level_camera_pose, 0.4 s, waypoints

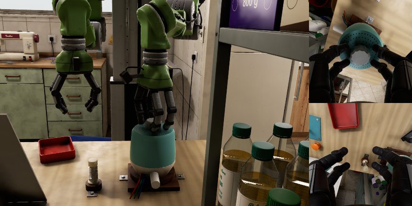R -204 226 732, 0 100 0, 93 0 36, 48, tips 18 -32 146, 18 32 146, -18 32 146, -18 -32 146. L 3 249 682, 0 100 0, -51 0 86, 45, tips 18 30 147, 18 -30 146, -18 -30 146, -18 30 146. Base. Camera 409, 1 28 96, 100 -2 0
R449556433500600500593500536048t500500500i500500500m500500500r500500500 L501562420500600500449500586045t500500500i500500500m500500500r500500500 B500500500

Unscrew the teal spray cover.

Rt500500499 L501562420500600500448500586015t500485500i500515500m500515500r500485500
